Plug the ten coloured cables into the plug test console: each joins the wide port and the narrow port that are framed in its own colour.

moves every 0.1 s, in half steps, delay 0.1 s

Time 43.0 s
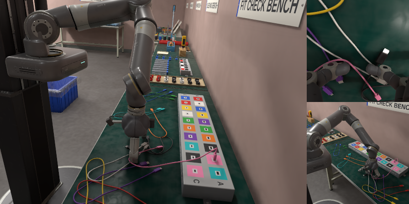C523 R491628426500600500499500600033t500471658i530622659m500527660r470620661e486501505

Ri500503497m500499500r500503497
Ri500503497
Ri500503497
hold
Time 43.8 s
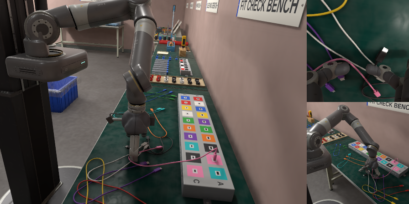C523 R491625426500600499499501600032t500471658i530617664m500527660r470619662e486500507

R500466500i500505496r500506495e492480506
R500468500
R498476500
R498490500i500505496
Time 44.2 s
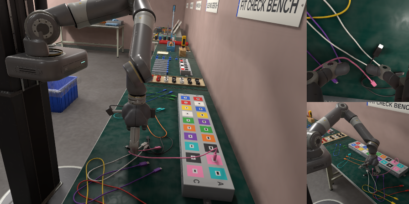C523 R491617426500600499499501600032t500471658i530619662m500527660r470623659e484495509

Ri500505495
Ri500504496
hold
hold
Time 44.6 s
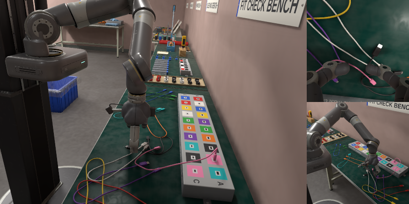C523 R491617426500600500499500600032t500471658i530624657m500527660r470624657e483495509

hold
hold
hold
hold
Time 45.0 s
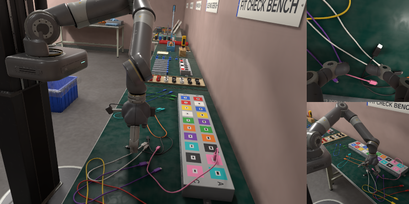C523 R491617426500600500499500600032t500471658i530625657m500527660r470624657e483495509

hold
R502474502t500501500m500499500
R508450504502496500500t500503499i500497503m500495498r500498501
R521446511504478504500t500501500i500500501m500498500r500500499
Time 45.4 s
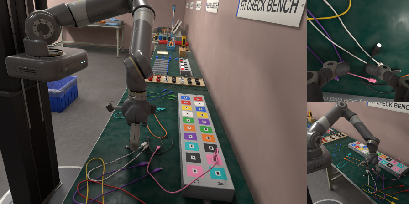C523 R492613426500600500498500600031t500471658i530625657m500526660r470624657e483493509

R535456518506458508500t500504499i500496504m500494498r500498501e491488511
R547478526511446509500t500501500i500501499m500500501r500502498
R554498529513442509500t500504498i500498502m500494498r500498502
R556514529512440507500t500501500i500502498m500499501r500501499
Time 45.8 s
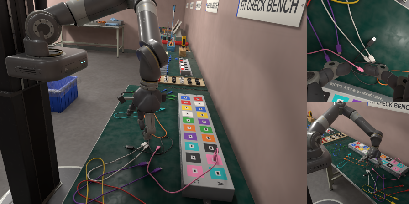C523 R502606431492600506460492591024t500474657i530622659m500522659r470623658e481490510

R554526529514440505500i500503497m500502501r500501499
R547534526516446505500t500499501i500503497
R539542520514452503500e519538481
R527546515510468501500i500504496e515540489
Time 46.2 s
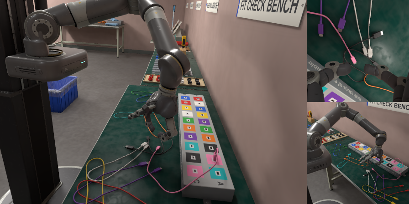C523 R512613437484598511426480565025t500474658i530622660m500523660r470624657e485496506

R515542509506484500500i500504496
R506526502
R500508500
hold
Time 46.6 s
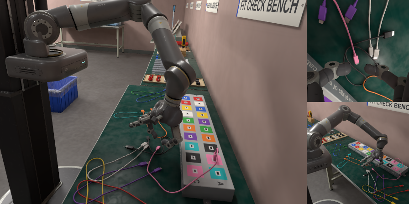C523 R514619438483598513422479559026t500474658i530622659m500523660r470624657e486501505

hold
R498512502500498500500i500503497
R496526504
R496530504500498500500i500504496
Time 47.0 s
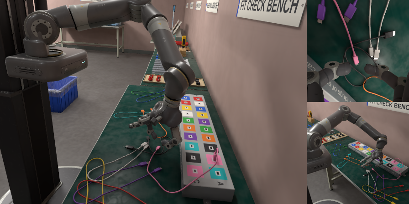C523 R513622439483598513421479558026t500474658i530622660m500524660r470624657e487502505

R498528502498498498500
R498526502
R498522504500498500500
R498516502
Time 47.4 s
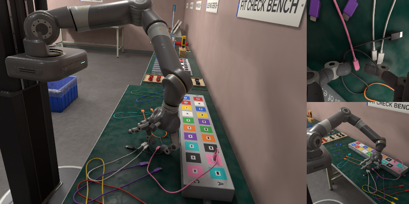C523 R513627440483598512421480557026t500474658i530621660m500524660r470624657e487505506

R500510500
Rt500500501
R498506500
Rt500503501i500503497m500496500
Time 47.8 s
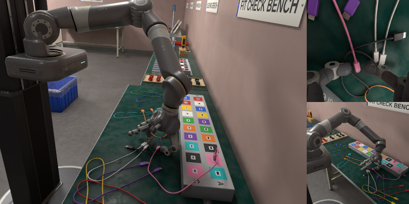C523 R513629439484598512420480557025t500475656i530621660m500524660r470624657e488506505

Rt500503501
Rt500503501m500495500
R496504502t500498501m500495500
Rm500496500
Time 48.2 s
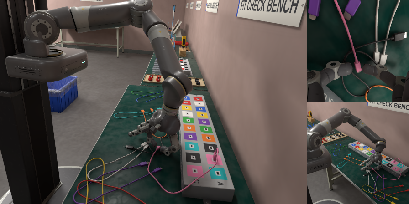C523 R513629439484598511420480557019t500477657i530621661m500519660r470624657e488506505

Rm500495500
Rm500495500
hold
Rm500495500
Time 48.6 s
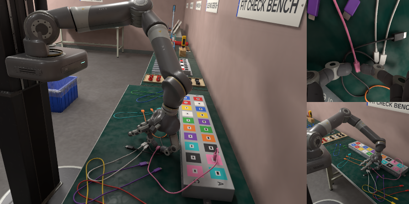C523 R513629440484598511420480557015t500475656i530620661m500514660r470624657e488506505

Rm500495500
Rm500495500
Rm500495500
Rm500495500
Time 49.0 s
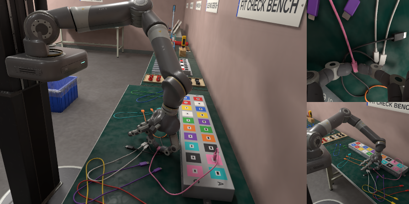C523 R513629440484598511420480557010t500475656i530620661m500509660r470624657e488506505

Rt500503501m500498499r500500501
Rt500506500i500501499m500495497r500498503
Rt500508499i500496503m500493495r500493506
Ri500493505r500493506
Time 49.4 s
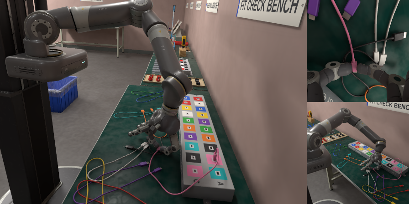C523 R513628439484598511420480557007t500477657i530618663m500507660r470622659e488506505

Ri500493505m500492496r500492506
Ri500496503r500492506
Rt500505499m500494497r500492506
Ri500504497r500492505
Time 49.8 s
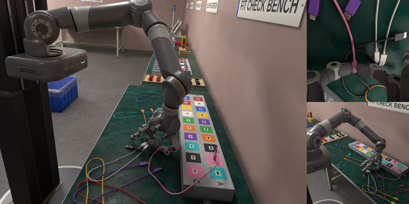C523 R513628439484598511420480557006t500477657i530607671m500507660r470614665e488506505

Ri500505496r500494504
R496502502i500506496r500497502
R494494504i500508494r500501499
R492482506r500503498
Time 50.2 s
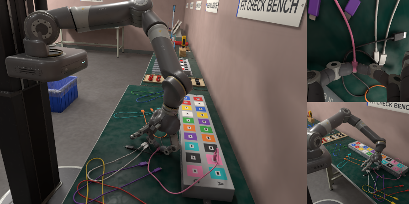C523 R513628440484598512420480557005t500478658i530609669m500507660r470608670e488506505

R490470509i500506495m500494497
R487464513t500505498m500493496
R479462521500492500500t500506498i500504497m500492496r500499500
R470464532500482500500e476474547
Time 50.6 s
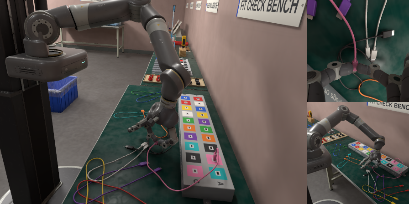C523 R510621443483598511419480555005t500479658i530612668m500507660r470610668e485500510

R460470542500474500500t500507497i500503498m500490495r500497502
R453478551500466500500i500501499m500489494r500497502
R447486555500458500500t500507496i500499500m500488493r500495503
R443494559498456502500t500508496i500498501r500495503
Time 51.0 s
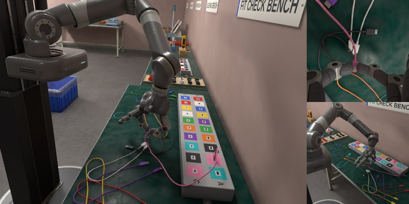C523 R501615452482598507409481536005t500479658i530613666m500507661r470607670e479495520

R445504559498456502500i500495503m500487492r500495503
R449514555500460502500t500509495i500492505m500486491r500495503e457504566
R453524549500466502500i500492505r500495503e463512556
R460530540500474504500t500510495i500492505m500485490r500495502e472516542
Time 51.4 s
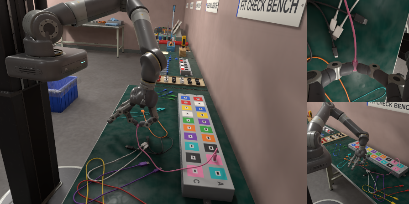C523 R489617464480598500402480505005t500479658i530607670m500507661r470601673e469493536

R472536530502486502500i500494503r500495502e487520525
R481538521e497520514
R489534511500498500500i500496502r500498501e502520506
R494528506i500496502
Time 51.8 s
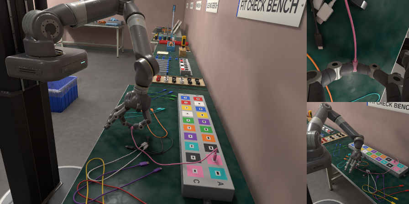C523 R483625471479598499402479495005t500479658i530600674m500507661r470596675e465497543

R498514502
hold
Ri500498501
hold
Rt500508496m500488492
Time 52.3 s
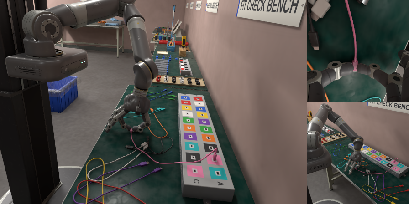C523 R483628471480598499402480495005t500479658i530596676m500507661r470595676e465500543

Rt500503498m500495497
Rt500499500i500501500m500501500
Rt500498500m500502500
Rt500496500m500504500
Rt500495500m500505500
